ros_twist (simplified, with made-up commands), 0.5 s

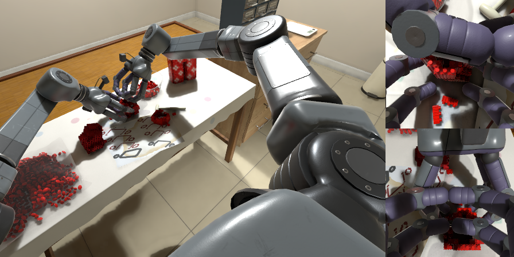R 735 -255 820, 1 74 -67, 100 -1 0, 0, tips 22 -9 155, 22 7 155, -22 11 157, -22 -10 157. L 753 -247 751, 1 -62 -79, -100 -2 -1, 59, tips 22 38 176, 22 -40 177, -22 -28 174, -22 28 174. Camera 108 -54 1307, 49 -45 -75, -68 -73 0

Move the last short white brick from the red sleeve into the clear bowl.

right_twist: {linear: {x: 0.077, y: -0.123, z: 0.040}, angular: {x: -0.31, y: -0.12, z: -0.08}}
right_gripper: {position: 0.000}
right_thumb: {thumb_x: 0.000, thumb_y: 0.000, thumb_z: 0.000}
right_index: {index_x: 0.000, index_y: 0.000, index_z: 0.000}
right_middle: {middle_x: 0.000, middle_y: 0.000, middle_z: 0.000}
right_ring: {ring_x: 0.000, ring_y: 0.000, ring_z: 0.000}
left_twist: {linear: {x: 0.000, y: 0.000, z: 0.000}, angular: {x: 0.00, y: 0.00, z: 0.00}}
left_gripper: {position: 0.045}
left_thumb: {thumb_x: 0.000, thumb_y: 0.000, thumb_z: 0.000}
left_index: {index_x: 0.000, index_y: 0.000, index_z: 0.000}
left_middle: {middle_x: 0.000, middle_y: 0.000, middle_z: 0.000}
left_ring: {ring_x: 0.000, ring_y: 0.000, ring_z: 0.000}
